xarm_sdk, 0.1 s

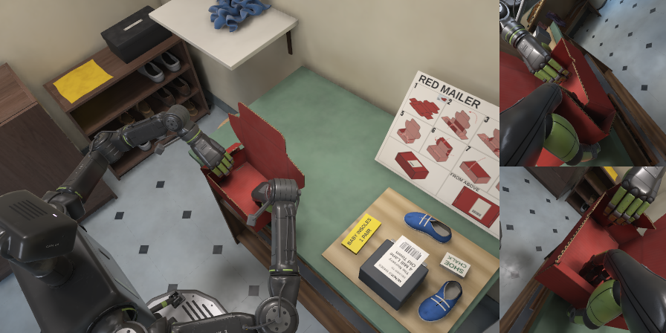R 526 -99 21, 8 -7 -99, 1 100 -7, 52, tips 15 14 124, 21 81 126, 4 81 125, -13 81 121, -27 83 110. L 507 118 48, 20 1 -98, 3 100 1, 39, tips 16 -10 123, 20 -61 122, 4 -67 123, -13 -70 122, -27 -76 109. Base. Camera 222 -609 1025, 30 54 -79, 74 -66 -17
right.set_servo_cartesian([526.4, -99.2, 20.8, -175.8, 4.9, 179.8])
right.set_gripper_position(461)
right.move_thumb(15.3, 13.8, 123.9)
right.move_index(20.9, 81.2, 125.6)
right.move_middle(3.8, 80.6, 125.1)
right.move_ring(-12.6, 80.6, 121.2)
right.move_little(-27.3, 82.7, 109.5)
left.set_servo_cartesian([506.9, 117.9, 48.3, 179.2, 11.7, 178.1])
left.set_gripper_position(345)
left.move_thumb(16.2, -9.7, 123.3)
left.move_index(20.4, -60.6, 122.4)
left.move_middle(4.2, -66.6, 123.3)
left.move_ring(-12.6, -69.9, 121.8)
left.move_little(-27.3, -76.0, 108.7)
base.move(0.0, 0.0, 0.0)

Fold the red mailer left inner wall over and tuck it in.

right.set_servo_cartesian([525.5, -100.3, 8.1, -174.2, 4.4, 180.2])
right.set_gripper_position(504)
right.move_thumb(15.3, 13.7, 123.9)
right.move_index(22.9, 89.7, 125.6)
right.move_middle(3.8, 80.6, 125.2)
right.move_ring(-12.5, 80.8, 121.2)
right.move_little(-27.3, 82.9, 109.5)
left.set_servo_cartesian([509.3, 116.2, 42.5, 180.9, 10.3, 179.7])
left.set_gripper_position(228)
left.move_thumb(16.2, -15.1, 123.3)
left.move_middle(4.2, -66.5, 123.4)
left.move_ring(-12.6, -69.8, 121.8)
base.move(0.0, 0.1, 0.0)
